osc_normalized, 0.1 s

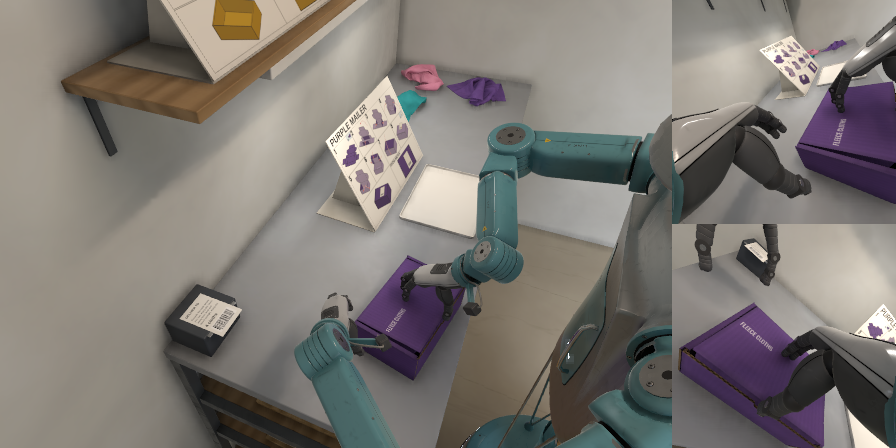R 412 20 885, -1 0 -100, 99 -11 -1, 81, tips 15 2 125, 21 95 126, 4 101 125. L 515 167 914, -16 -35 -92, -70 70 -15, 80, tips 15 1 124, 21 -94 125, 4 -94 125. Base. Camera 279 606 1667, 38 -62 -68, -86 -50 -2

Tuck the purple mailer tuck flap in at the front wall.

[-0.004, 0.000, -0.009, 0.010, 0.040, 0.000, -0.35, 0.000, 0.000, 0.000, 0.000, 0.000, 0.000, 0.000, 0.000, 0.000, 0.030, 0.040, 0.040, 0.020, -0.081, 0.106, -0.65, 0.000, 0.000, 0.000, 0.000, 0.000, 0.000, 0.000, 0.000, 0.000, 0.000, 0.000, 0.000]
